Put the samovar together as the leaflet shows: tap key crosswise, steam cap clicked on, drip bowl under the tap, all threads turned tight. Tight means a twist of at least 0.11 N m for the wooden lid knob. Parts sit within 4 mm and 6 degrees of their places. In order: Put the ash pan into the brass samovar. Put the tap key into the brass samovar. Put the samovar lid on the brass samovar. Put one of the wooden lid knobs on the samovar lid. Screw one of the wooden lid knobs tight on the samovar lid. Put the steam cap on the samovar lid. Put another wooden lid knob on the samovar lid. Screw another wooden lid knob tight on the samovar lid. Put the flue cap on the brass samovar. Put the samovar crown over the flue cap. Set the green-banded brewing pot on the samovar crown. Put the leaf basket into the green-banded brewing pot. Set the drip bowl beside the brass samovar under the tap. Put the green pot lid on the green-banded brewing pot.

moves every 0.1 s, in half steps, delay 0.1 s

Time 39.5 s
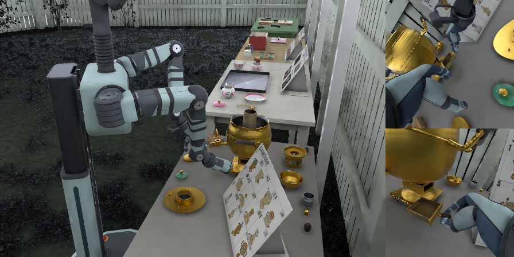C526 R543710579520582554596493475004t512528604i513551605m506538552r492536547e504608538 L505702607501600495403502524066t513500604i520421605m505421605r492466555e479593651

R551494492503500501500
R541496491
R529496494502500499500
R515496498t506529486r500501500
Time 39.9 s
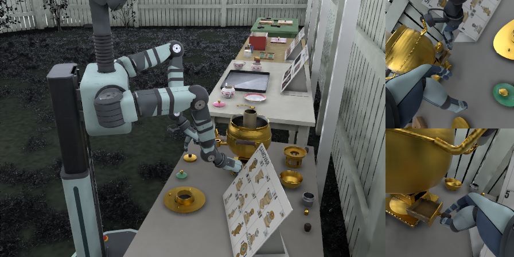C526 R554709578519581555597494475004t512528604i513551605m506538552r492536547e505608536 L505702607501600495403502524066t513500604i520421605m505421605r492466555e479593651

R504496500502500499500
hold
hold
R501498497
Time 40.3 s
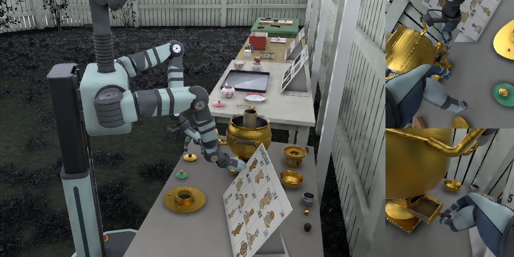C526 R556709578520581556597494475004t513528604i513551605m506538552r492536547e505609536 L505702607501600495403502524066t513500604i520421605m505421605r492466555e479593651

R505498497
R512498497
R515496498
R515496498
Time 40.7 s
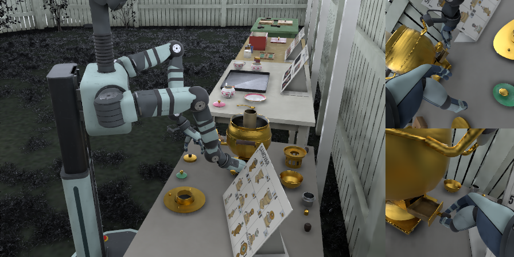C526 R558709578520581556597494475004t513528604i513551605m506538552r492536547e505609536 L505702607501600495403502524066t513500604i520421605m505421605r492466555e479593651

R514496496502500499500
R512498497
R508498497
hold
